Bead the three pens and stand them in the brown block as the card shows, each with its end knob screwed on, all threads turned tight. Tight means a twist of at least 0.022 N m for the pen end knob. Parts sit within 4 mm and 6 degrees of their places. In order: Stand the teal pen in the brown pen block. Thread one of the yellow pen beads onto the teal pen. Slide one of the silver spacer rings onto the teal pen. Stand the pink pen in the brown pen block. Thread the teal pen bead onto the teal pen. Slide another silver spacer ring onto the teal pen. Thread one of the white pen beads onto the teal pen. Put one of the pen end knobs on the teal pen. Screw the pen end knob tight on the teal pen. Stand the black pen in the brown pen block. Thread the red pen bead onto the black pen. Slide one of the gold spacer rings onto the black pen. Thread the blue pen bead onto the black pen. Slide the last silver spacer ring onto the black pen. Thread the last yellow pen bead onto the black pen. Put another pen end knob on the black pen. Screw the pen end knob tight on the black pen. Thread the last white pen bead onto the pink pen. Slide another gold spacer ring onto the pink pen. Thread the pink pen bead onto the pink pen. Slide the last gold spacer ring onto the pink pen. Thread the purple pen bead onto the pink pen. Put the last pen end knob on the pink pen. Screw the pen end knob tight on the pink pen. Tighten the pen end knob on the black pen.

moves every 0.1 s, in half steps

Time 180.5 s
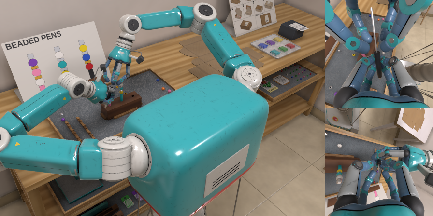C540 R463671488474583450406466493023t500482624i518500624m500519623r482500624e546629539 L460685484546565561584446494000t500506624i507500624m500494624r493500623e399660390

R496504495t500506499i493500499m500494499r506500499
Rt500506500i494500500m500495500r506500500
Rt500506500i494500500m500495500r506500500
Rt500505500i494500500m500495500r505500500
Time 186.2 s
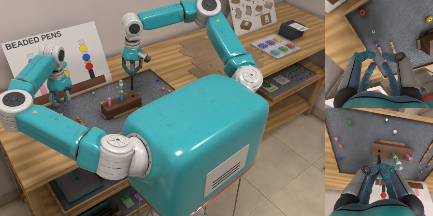C540 R479683520500600500400500500000t500497623i505500624m500508623r494500623e549621536 L411699489500600500553500585024t500518623i519500623m500481623r481500623e406649417

Rm502488493r507502496
Rm502488493r507502496
Rm503488493r507503496
R501498498498500499500m503488493r507503496e497498498
R501502498497500498500m503488493r507503496e498500499
R502506497497500498500m502487493r507502497e497504500
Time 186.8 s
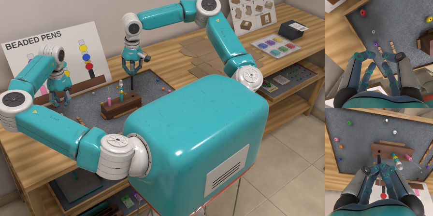C540 R479683520501600499400501500000t500497623i505500624m500508623r494500623e549621536 L411699489500600500553500585024t500518623i519500623m500481623r481500623e406649417

R503508500497500498500m502487493r507502497
R503508500494500498500m503488493r507503496
R503508500494500498500m503488493r507503496
R503508500497500498500m503488493r507503496
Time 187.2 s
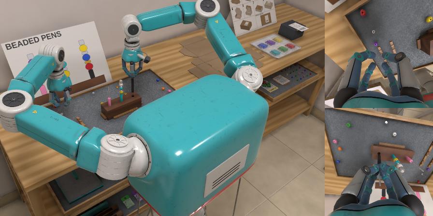C540 R479686520502600495400502500000t500496623i505500624m500508623r494500624e549623537 L411699489500600500553500585024t500518623i519500623m500481623r481500623e406649417

R502508497498500499500m503488493r507503496
R501508498m503488493r507502496
R501508498m503488493r507502496
R501508498m503488493r507503496
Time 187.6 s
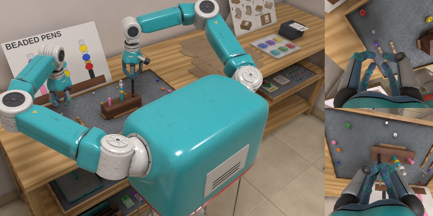C540 R479688520503600495400503500000t500496623i505500624m500508623r494500623e548624538 L411699489500600500553500585024t500518623i519500623m500481623r481500623e406649417

R501508498m503488493r507503497
R501508498m503488493r507502497
R501508498m503488493r507503496
R501508498m503488493r507502496
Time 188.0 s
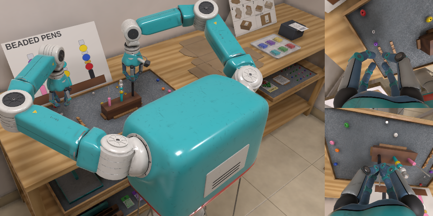C540 R479691520503600495400503500000t500496623i505500624m500508623r494500624e548625538 L411699489500600500553500585024t500518623i519500623m500481623r481500623e406649417

R503508500m503488493r507502496
R503508500m503488493r507502496
R501508498m503488493r507502497
R501508498m503488493r507502497
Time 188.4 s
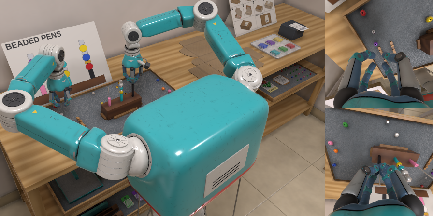C540 R479693520503600495400503500000t500496623i505500624m500508623r494500624e548626539 L411699489500600500553500585024t500518623i519500623m500481623r481500623e406649417

R501508498m503488493r507503496
R501508498m503488493r507502496
R501508498i487500493m503488494r507503496
R501508498m503488493r507503496
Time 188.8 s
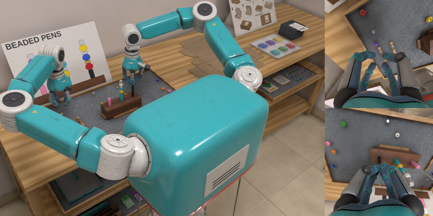C540 R479695520503600495400503500000t500496623i505500624m500508623r494500624e548627539 L411699489500600500553500585024t500518623i519500623m500481623r481500623e406649417

R501508498i488500493m503488493r507502496
R503508500m503487493r507502497
R503508500m503487493r507502497
R501508498m503488493r507502497
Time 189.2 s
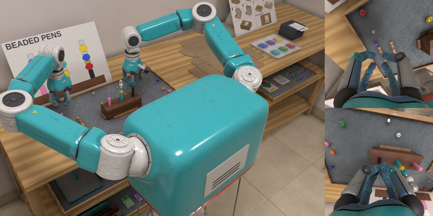C540 R480698520503600495400503500000t500496623i505500624m500508623r494500624e547629539 L411699489500600500553500585024t500518623i519500623m500481623r481500623e406649417

R501508498m503488493r507502496e497498498
R501506498m503488493r507502496
Rm503488493r507502496
Ri487500492m504488493r508503496
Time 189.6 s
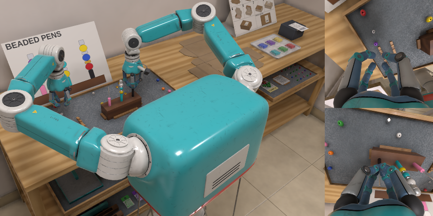C540 R479699520503600495400503500000t500496623i505500624m500508623r494500624e547628539 L411699489500600500553500585024t500518623i519500623m500481623r481500623e406649417

Rt500508495i486500491m504487492r509503495
Rt500509494i485500491m503485491r510502494
Rt500506496i489500494m503490495r507502496 L498498503
Rt500501499i497500499m501498499r501500499 L487504518500502500500
Rt500499500i501500500m500501500r499500500 L471514536499504502500
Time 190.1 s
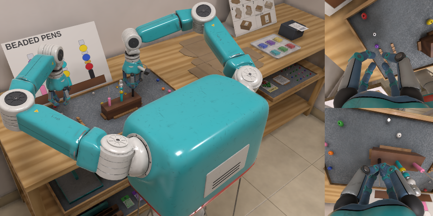C540 R479699520503600495400503500000t500496623i506500624m500508623r494500624e547628539 L409700492500600500554500584024t500518623i519500623m500481623r481500623e406650418

Rt500497500i502500500m500502500r497500500 L457534553499506502500
Rt500496500i504500499m500503499r496500500 L451550561502508501500
Rt500494501i506500500m500505500r495500500 L451556558502508501500
R501494498t500487500i513500499m500513500r488500500 L456554552502508501500
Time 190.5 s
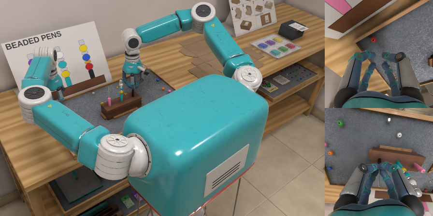C540 R479700520503600495400503500008t500491624i510500624m500512623r490500624e547629539 L399711504500600500559500581024t500518623i519500623m500481623r481500623e414656432

R501486498t500489500i511500500m500509501r490500500 L469542537
R501476498i508500500m500505500 L482528521500502503500
R501450498i503500500 L491516508500502503500
R503428502r499500500 L498508503
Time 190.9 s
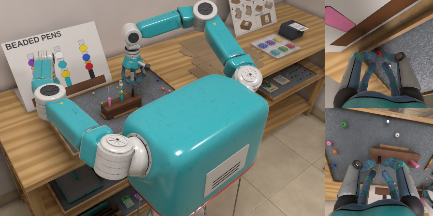C540 R480692520503600495400503500024t500481623i519500624m500519623r481500624e548626539 L395717509500600500560500580024t500518623i519500623m500481623r481500623e422661441

R512424514
R524438531
R541472556502500501500e546488515
R552502574e559500525 L501498498
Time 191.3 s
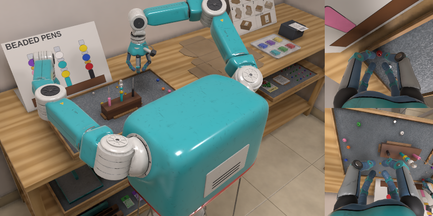C540 R486683529502600495400502500024t500481623i518500623m500519623r481500623e555622540 L395718509499600500560500580024t500518623i519500623m500481623r481500623e422661442

R560516580503500500500
R561520581504500501500
R560524580
R558524579503500502500
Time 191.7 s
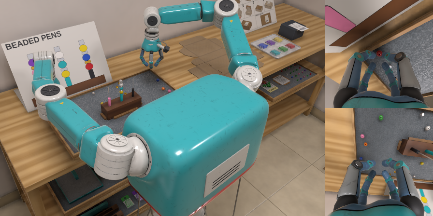C540 R499688548501600497400501500024t500481623i518500623m500519623r481500623e569625546 L395718509499600500560500580024t500518623i519500623m500481623r481500623e422661441

R555524577e550514513
R549524567504500501500
R535520549
R523516530
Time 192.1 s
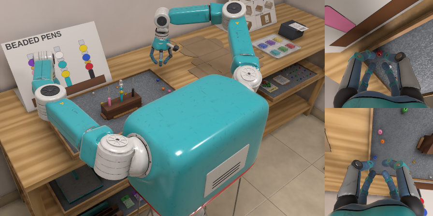C540 R508693560500600499400500500024t500481623i518500623m500519623r481500623e579629548 L395718509499600500560500580024t500518623i519500623m500481623r481500623e422661441

R512508514
R506504505
hold
hold
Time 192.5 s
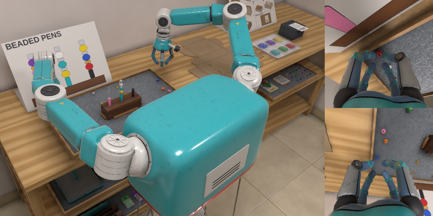C540 R509695562501600500400501500024t500481623i518500623m500519623r481500623e580630549 L395718509499600500560500580024t500518623i519500623m500481623r481500623e422661441

hold
Ri501500500m500501500r499500500
Rt500491503i512500503m500509503r488500503
Rt500473505i535500504m500527505r459500503
Rt500458503i558500497m500544503r439500495
Rt500457498i562500487m500546498r436500484
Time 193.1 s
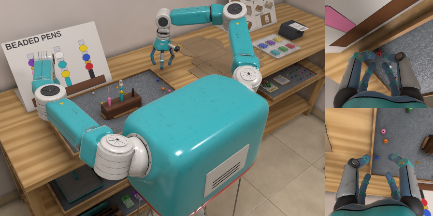C540 R509695562501600500400501500069t500458628i546500628m500540628r450500628e580630549 L395718509499600500560500580024t500518623i519500623m500481623r481500623e422661441

Rt500470495i544500485m500533495r456500482
Rt500484495i523500488r477500486
Ri511500492r490500492
Ri509500493r495500496
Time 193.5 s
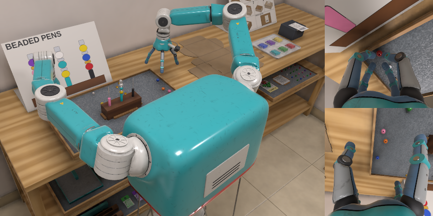C540 R509695562501600500400501500126t500428623i590500614m500572624r407500611e580630549 L395718509499600500560500580024t500518623i519500623m500481623r481500623e422661441

Rm500501499
Rt500511500m500492499 L504500498
Rt500513500m500488499 L512504497
Rt500512500 L514508495
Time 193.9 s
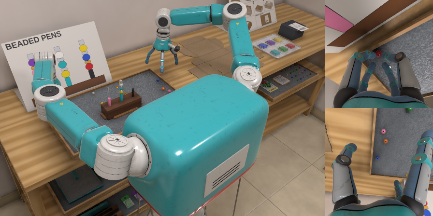C540 R509695562501600500400501500122t500433624i596500609m500568624r404500609e580630549 L396718509499600500560500580024t500518623i519500623m500481623r481500623e421661441

Rt500508500m500489500 L508508496
Rt500506500m500488500 L504504498
Rt500505500m500487500
Rt500505500m500488500 L501498498
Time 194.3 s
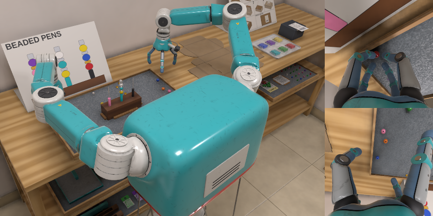C540 R509695562501600500400501500094t500445623i596500608m500552623r404500609e580630549 L397720509499600500560501580024t500518623i519500623m500481623r481500623e420662440

Rt500506500m500488498
Rt500507500m500488494
Rt500508500m500488491
Rt500508499m500487490 L501498498
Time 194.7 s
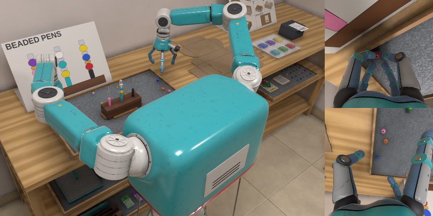C540 R509695562501600500400501500072t500452623i596500608m500537618r404500609e580630549 L397720508499600500560501580024t500518623i519500623m500481623r481500623e420662440

Rt500508497m500489493
Rt500509494m500489496
Rt500511491m500490498 L501498498
Rt500512490m500494499
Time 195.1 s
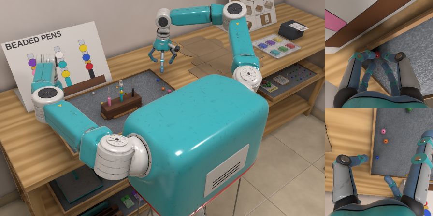C540 R509695562501600500400501500048t500464618i596500608m500525611r404500609e580630549 L397720508499600500560501580024t500518623i519500623m500481623r481500623e420662440

Rt500510493m500495500
Rt500507496m500496500
Rt500506499
Rt500505500m500498500 L501498498
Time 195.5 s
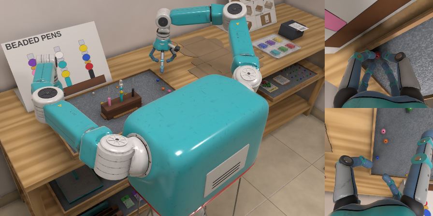C540 R509695562501600500400501500032t500474611i596500608m500519611r404500609e580630549 L397720508499600500560501580024t500518623i519500623m500481623r481500623e420662440

Rt500505500 L501500498
Rt500503499m500498499
Rt500503498i498500502m500495497r501500501
Rt500501500i499500500m500499500r500500499
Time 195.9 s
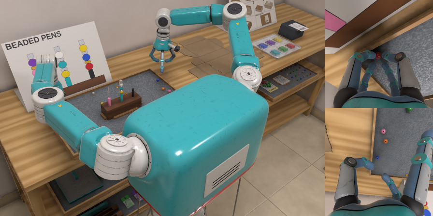C540 R509695562501600500400501500025t500479610i596500609m500517610r404500609e580630549 L397721508499600500560501580024t500518623i519500623m500481623r481500623e420663440

Rt500501500m500498499r501500500
Rt500499501i501500499m500502501r500500499
Rt500501501i502500498m500502501 L503498500
Ri502500498r498500498
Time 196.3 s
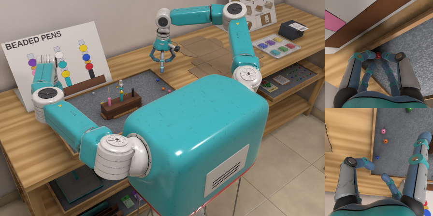C540 R509695562501600500400501500024t500480611i593500611m500517610r407500612e580630549 L397721508499600500560500580024t500518623i519500623m500481623r481500623e420663440

Ri503500497m500502501r498500498 L501498498
Rt500501500
Ri503500497r498500498
Rr498500498
hold
L501498498
Rr496500497
L507498498
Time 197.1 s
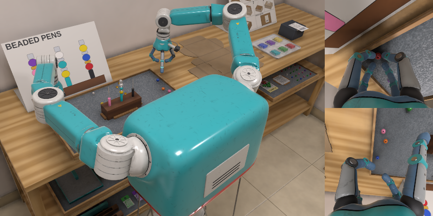C540 R509695562501600500400501500024t500481611i592500612m500519611r410500614e580630549 L397721508499600500560501580024t500518623i519500623m500481623r481500623e420663440

L511498496
Rr497500497 L510500493
Rr497500497 L509500494
Rr497500497 L511498496
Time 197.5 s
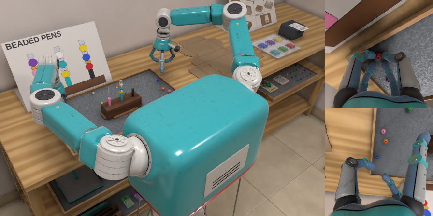C540 R509695562501600500400501500024t500481611i592500612m500519611r407500612e580630549 L399722508499600500560501580024t500518623i519500623m500481623r481500623e418663438

Rr498500498 L511498496
L511498496
L509498494
Rr498500498 L510498493
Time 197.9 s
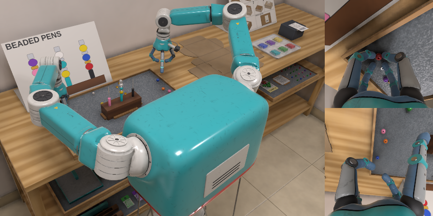C540 R509695562501600500400501500024t500481611i592500612m500519611r408500612e580630549 L401722507499600500561501580024t500518623i519500623m500481623r481500623e417663436

Rr498500498 L509500494
Rr498500498
hold
hold
L501494498
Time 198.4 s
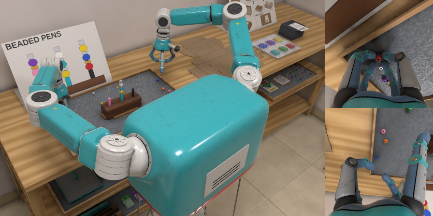C540 R509695562501600500400501500024t500481611i592500612m500519611r410500614e580630549 L402723506499600500560501580024t500518623i519500623m500481623r481500623e416663435

L501488498
L500480500501492498500
L500476500501482498500
L499476502500474500500
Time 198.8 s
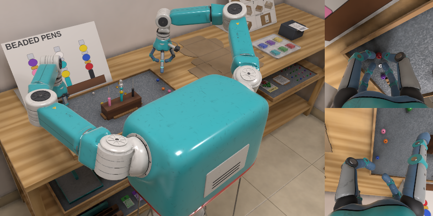C540 R509695562501600500400501500024t500481611i592500612m500519611r410500614e580630549 L402720506500600500555500583024t500518623i519500623m500481623r481500623e416662435

L499480502500470500500
L499482502498466499500
L497484500498466499500
L499492502500468500500
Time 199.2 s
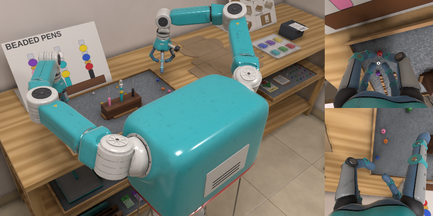C540 R509695562501600500400501500024t500481611i592500612m500519611r410500614e580630549 L402716507500600500533500594024t500518623i519500623m500481623r481500623e417660436

L499498502500470500500
L500502500500476500500
L500502500500484500500
L501502498500490500500
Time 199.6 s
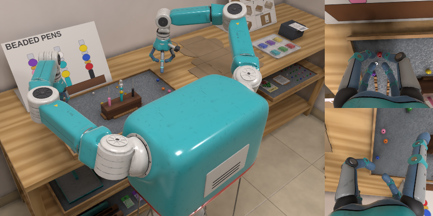C540 R509695562501600500400501500024t500481611i592500612m500519611r410500614e580630549 L401717508501600500515500599024t500518623i519500623m500481623r481500623e418660437

L501500498
L501498498500498500500
hold
hold
